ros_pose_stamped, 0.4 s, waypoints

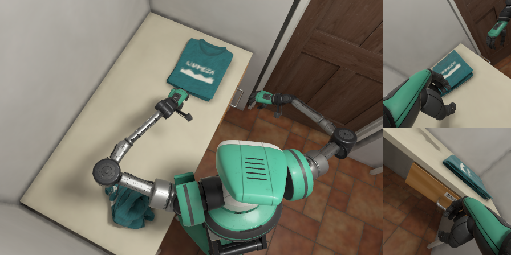R 513 -290 764, 10 14 -98, 63 76 17, 35, tips 15 22 124, 21 71 125, 4 72 125, -12 72 122, -28 74 109. L 510 127 989, 13 -9 -99, -76 63 -16, 32, tips 15 -23 124, 21 -70 126, 4 -70 125, -13 -71 121, -28 -73 109. Base. Camera -59 236 2187, 34 -10 -93, -23 -97 2
right_pose: {position: {x: 0.5132, y: -0.2900, z: 0.7641}, orientation: {x: 0.336, y: 0.938, z: 0.084, w: 0.024}}
right_gripper: {position: 0.0346}
right_thumb: {thumb_x: 0.0151, thumb_y: 0.0222, thumb_z: 0.1243}
right_index: {index_x: 0.0207, index_y: 0.0715, index_z: 0.1249}
right_middle: {middle_x: 0.0044, middle_y: 0.0720, middle_z: 0.1250}
right_ring: {ring_x: -0.0121, ring_y: 0.0720, ring_z: 0.1219}
right_little: {little_x: -0.0277, little_y: 0.0736, little_z: 0.1090}
left_pose: {position: {x: 0.5105, y: 0.1270, z: 0.9889}, orientation: {x: -0.427, y: 0.901, z: -0.069, w: 0.039}}
left_gripper: {position: 0.0323}
left_thumb: {thumb_x: 0.0151, thumb_y: -0.0229, thumb_z: 0.1243}
left_index: {index_x: 0.0211, index_y: -0.0705, index_z: 0.1255}
left_middle: {middle_x: 0.0040, middle_y: -0.0700, middle_z: 0.1252}
left_ring: {ring_x: -0.0127, ring_y: -0.0710, ring_z: 0.1214}
left_little: {little_x: -0.0277, little_y: -0.0732, little_z: 0.1090}
base: {forward: 0.0000, left: 0.0000, turn_left: 0.000}

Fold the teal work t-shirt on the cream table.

right_pose: {position: {x: 0.4734, y: -0.2622, z: 0.9209}, orientation: {x: 0.359, y: 0.933, z: 0.023, w: -0.004}}
right_thumb: {thumb_x: 0.0152, thumb_y: 0.0225, thumb_z: 0.1250}
right_index: {index_x: 0.0207, index_y: 0.0714, index_z: 0.1249}
right_middle: {middle_x: 0.0044, middle_y: 0.0717, middle_z: 0.1249}
right_ring: {ring_x: -0.0123, ring_y: 0.0726, ring_z: 0.1225}
right_little: {little_x: -0.0276, little_y: 0.0737, little_z: 0.1090}
left_pose: {position: {x: 0.5104, y: 0.1271, z: 0.9890}, orientation: {x: -0.427, y: 0.901, z: -0.069, w: 0.039}}
left_gripper: {position: 0.0325}
left_thumb: {thumb_x: 0.0151, thumb_y: -0.0234, thumb_z: 0.1242}
left_index: {index_x: 0.0212, index_y: -0.0711, index_z: 0.1257}
left_middle: {middle_x: 0.0040, middle_y: -0.0699, middle_z: 0.1253}
